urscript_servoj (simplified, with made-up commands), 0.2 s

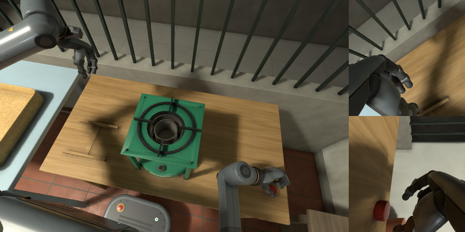R joints -15 41 -3 110 -29 -89 33, 385 -576 775, -38 -70 -61, 80 -58 16, 32, tips 17 13 124, 27 80 125, 6 44 75, -13 40 67. L joints 77 76 -52 110 96 -96 60, 539 208 1029, -42 -10 -90, -90 -8 42, 29, tips 17 -24 124, 26 -69 125, 6 -69 125, -13 -40 66. Torso joints 536. Base. Camera 180 -206 1520, 48 12 -87, 26 -96 1
right: servoj([-0.2655, 0.7090, -0.0536, 1.9175, -0.5006, -1.5539, 0.5817])
right: rq_move(170)
right: set_thumb([0.017, 0.013, 0.124])
right: set_index([0.027, 0.080, 0.125])
right: set_middle([0.006, 0.044, 0.075])
right: set_ring([-0.013, 0.040, 0.067])
left: servoj([1.3489, 1.3227, -0.9016, 1.9251, 1.6687, -1.6716, 1.0428])
left: rq_move(179)
left: set_thumb([0.017, -0.024, 0.124])
left: set_index([0.026, -0.069, 0.125])
left: set_middle([0.006, -0.069, 0.125])
left: set_ring([-0.013, -0.040, 0.066])
set_torso([0.536])
set_base([0.000, 0.000, 0.0000])

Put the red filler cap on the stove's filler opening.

right: servoj([-0.2742, 0.7111, -0.0720, 1.9331, -0.5066, -1.5704, 0.5969])
right: rq_move(169)
right: set_thumb([0.016, 0.012, 0.123])
right: set_index([0.026, 0.080, 0.125])
right: set_ring([-0.013, 0.041, 0.067])
left: set_middle([0.006, -0.070, 0.125])
